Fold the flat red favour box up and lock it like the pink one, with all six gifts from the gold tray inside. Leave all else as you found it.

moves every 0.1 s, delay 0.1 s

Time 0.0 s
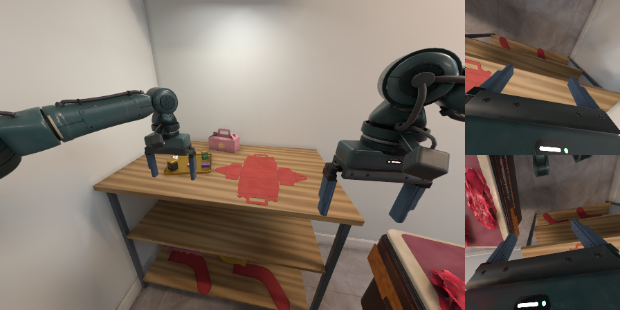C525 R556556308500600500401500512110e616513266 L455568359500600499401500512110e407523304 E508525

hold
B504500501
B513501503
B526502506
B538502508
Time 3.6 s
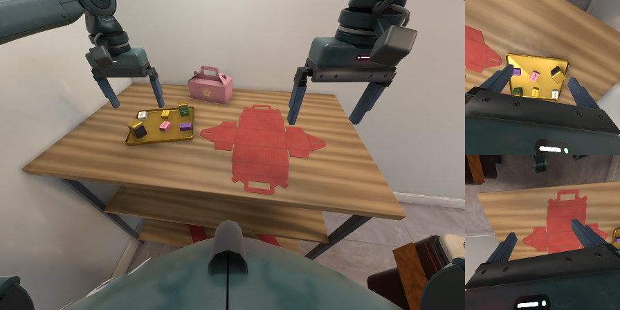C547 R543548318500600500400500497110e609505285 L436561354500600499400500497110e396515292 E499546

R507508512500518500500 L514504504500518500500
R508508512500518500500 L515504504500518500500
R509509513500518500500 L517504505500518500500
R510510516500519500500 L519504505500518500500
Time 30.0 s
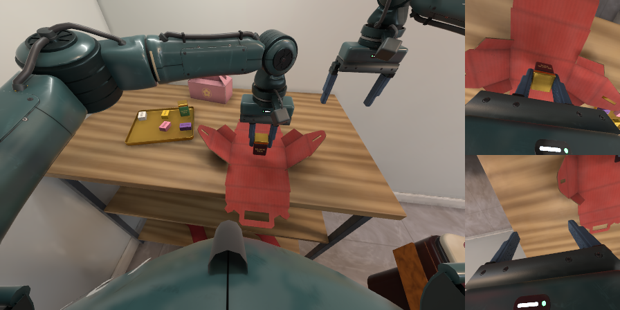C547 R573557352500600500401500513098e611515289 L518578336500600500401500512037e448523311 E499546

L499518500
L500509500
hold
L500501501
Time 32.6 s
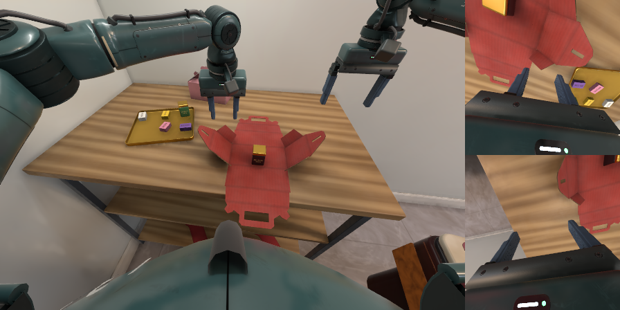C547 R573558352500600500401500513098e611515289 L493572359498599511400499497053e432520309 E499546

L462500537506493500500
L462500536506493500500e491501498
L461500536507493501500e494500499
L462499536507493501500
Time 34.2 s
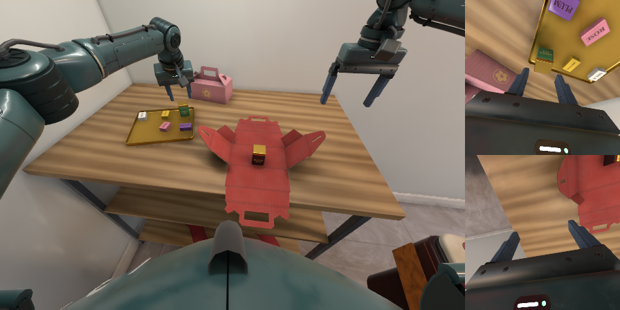C547 R573558352500600500401500513098e611515289 L451578397490594533404500471053e428527310 E499546

L500520501
L499517500
L499513500
L500508500
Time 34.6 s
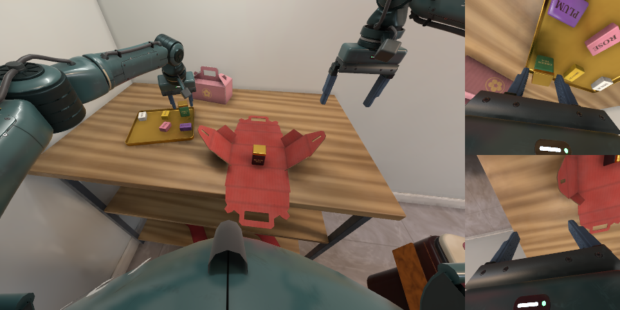C547 R573558352500600500401500513098e611515289 L451586398490594533405500470053e428532310 E499546

L501503500
hold
L500500500500500500482
L500500500e501496500
hold
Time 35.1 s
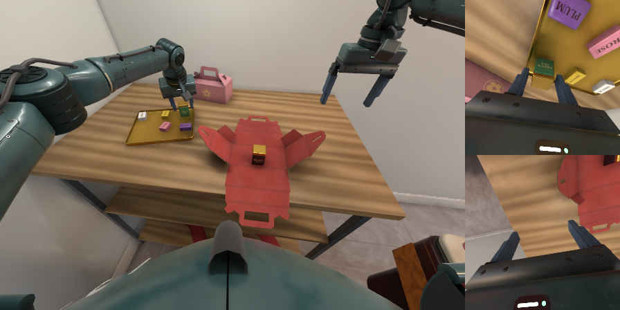C547 R573558352500600500401500513098e611515289 L451588398490594533405500470053e427533311 E499546

hold
hold
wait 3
L500487500
L501474500
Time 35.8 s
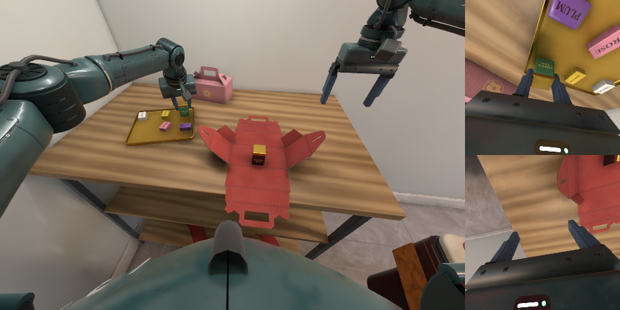C547 R573558352500600500401500513098e611515289 L451587398490594533405500470037e428532311 E499546

L504464497500503500500
L509461493500505500500
L519464485500506500500
L530473477500506500500e495481496
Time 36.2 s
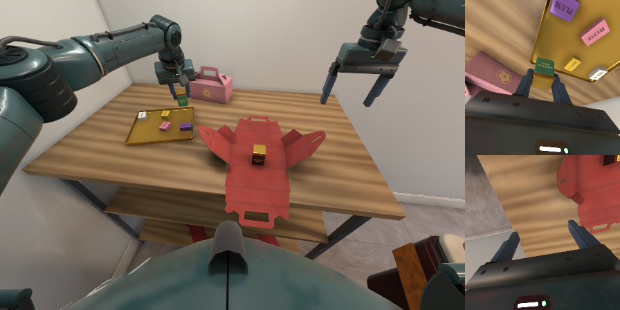C547 R573558352500600500401500513098e611515289 L453573396491594533404500474037e427525310 E499546

L537486472500506500500e495483495
L540496470500506500500
L541500469499505500500
L541499469499506500500
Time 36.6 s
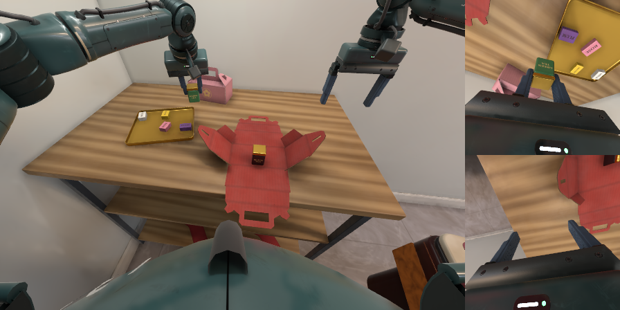C547 R573558352500600500401500513098e611515289 L466566387494594534402500482037e425519308 E499546

L541500469500506500500
L541501469500506500500
L541500469500506500500e514494501
L541500469499506499500e516492500
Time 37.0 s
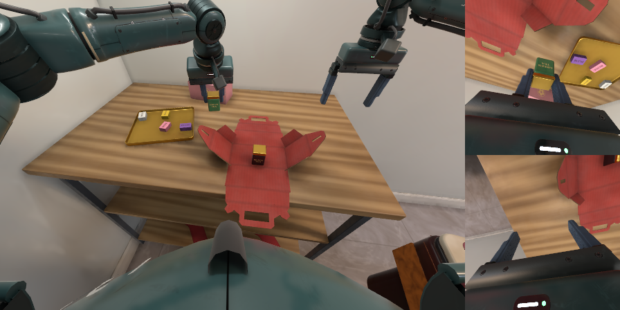C547 R573558352500600500401500513098e611515289 L485566373496594534400500490037e429517308 E499546

L541500469499506499500
L541501469500506500500
L540505470500506500500
L538511472500506500500
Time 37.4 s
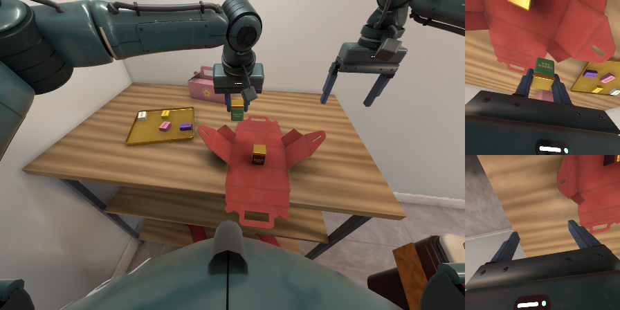C547 R573557352500600500401500513098e611515289 L505566358500594534400500500037e437514308 E499546

L530524478500506500500
L521534484500506500500e513512504
L511536492e507514504
L504533497500502499500e502515504
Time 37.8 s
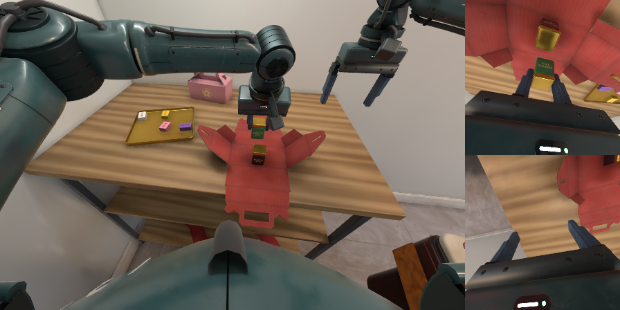C547 R573558352500600500401500513098e611515289 L518576348503594534400500509037e445518309 E499546

L501526500
L500518500
L500509500
hold
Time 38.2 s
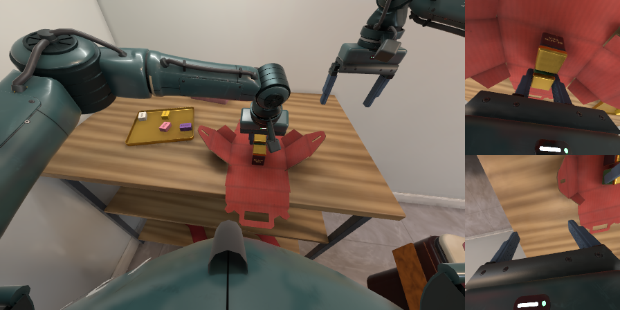C547 R573558352500600500401500513098e611515289 L520587347504594534401500511037e446523311 E499546

hold
L500501500500500500509
hold
L500500500
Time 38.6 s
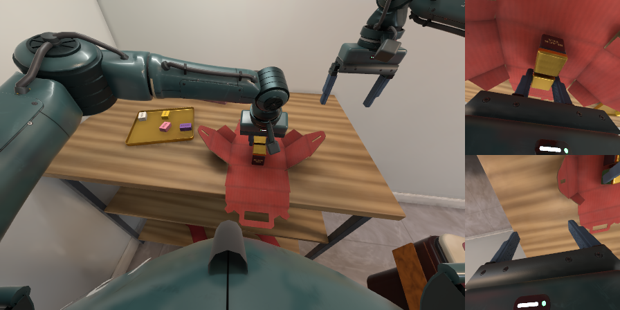C547 R573558352500600500401500513098e611515289 L520588347504594534401500511038e446524311 E499546

hold
L500495500
L500488500
L499481500
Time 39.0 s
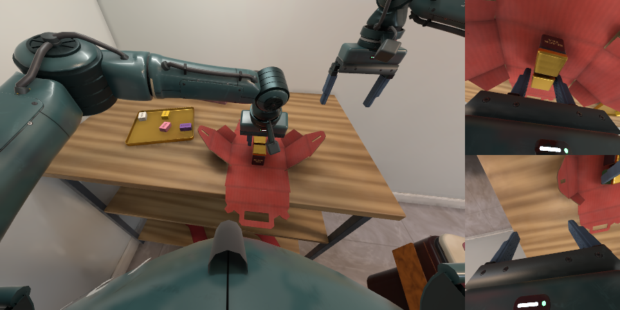C547 R573558352500600500401500513098e611515289 L520588347504594534401500511046e446523311 E499546

L498477500
L496474501
L492472503e494484496
L486474505499504501500
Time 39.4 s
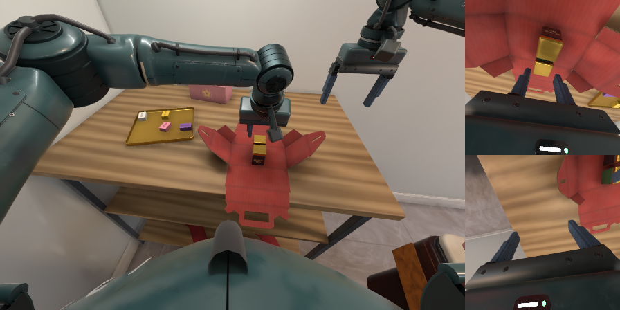C547 R573558352500600500401500513098e611515289 L519579347504594534401501511046e444519310 E499546

L479478508498509502500
L473485510498514503500
L470492511498517504500
L468497511498518504510
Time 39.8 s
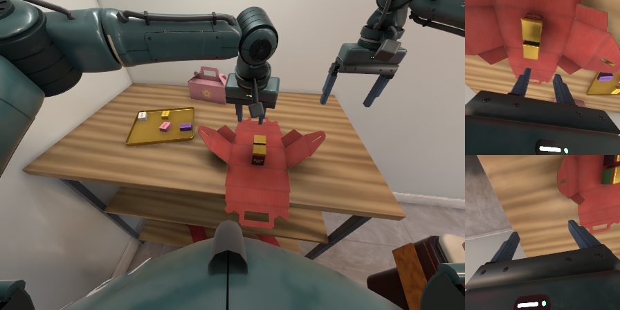C547 R573558352500600500401500513098e611515289 L510568351506595532403498523046e436515308 E499546

L467500511498518504500
L467500511498518504500
L468501511497518504500e478504495
L468501511497518504500e481503495
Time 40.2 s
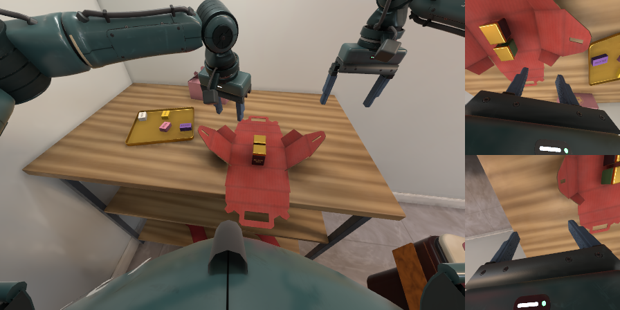C547 R573558352500600500401500513098e611515289 L498568355509596527411495546056e424518307 E499546

L468500511498519504500e480504494
L467500511498519504500
L467500512498518504500
L468500511498518504500
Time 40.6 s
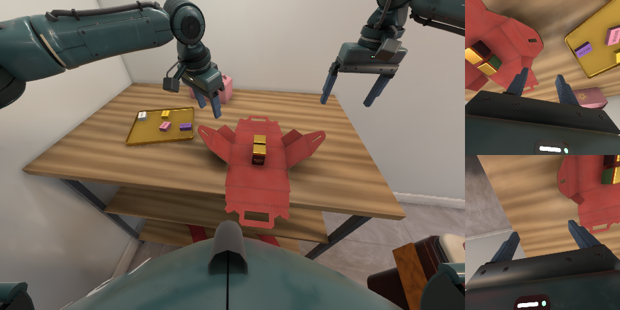C547 R573557352500600500401500513098e611515289 L481567360510598520431493572056e416520305 E499546

L467500511498518504500
L467500511498518504500
L467500511497519504500
L467501511497519504500
